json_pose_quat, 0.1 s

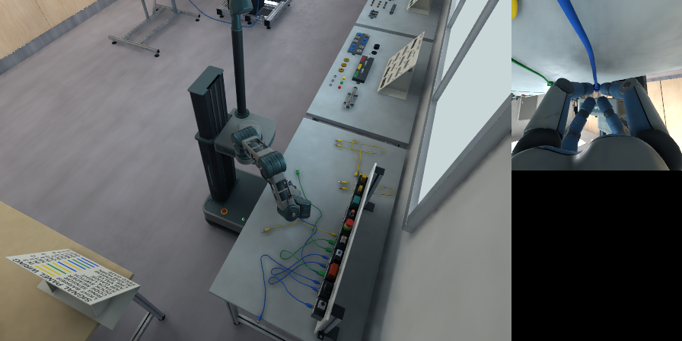R 346 -193 50, -56 58 -59, -80 -19 57, 14, tips 0 -20 158, 20 0 157, 0 14 155, -16 0 155. Base. Camera 587 -1026 1385, -25 54 -81, 91 42 -1
{"arm": {"position": [0.346, -0.193, 0.050], "rotation": [0.005, -0.623, 0.637, 0.453], "gripper": 0.014, "thumb": [0.000, -0.020, 0.158], "index": [0.020, 0.000, 0.157], "middle": [0.000, 0.014, 0.155], "ring": [-0.016, 0.000, 0.155]}, "base": [0.000, 0.000, 0.000]}

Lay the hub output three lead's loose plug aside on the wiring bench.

{"arm": {"position": [0.347, -0.194, 0.050], "gripper": 0.012, "thumb": [0.000, -0.016, 0.156], "index": [0.015, 0.000, 0.155], "ring": [-0.017, 0.000, 0.156]}}
